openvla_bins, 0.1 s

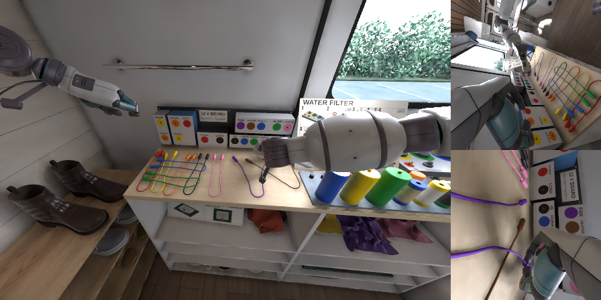R 216 39 694, 62 32 72, -55 -48 69, 0, tips 24 43 133, 29 72 135, 9 55 80. L -337 -124 516, 6 25 97, -100 -4 7, 14, tips 24 -34 133, 26 -83 135, 9 -54 93. Base. Head 0 35. Camera 453, 0 -81 -58

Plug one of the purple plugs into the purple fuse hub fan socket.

127 124 125 128 128 128 0 128 125 130 128 131 130 128 128 127 128 128 128 128 128 128 30 128 128 128 128 128 128 128 128 128 128 128 128 128 128
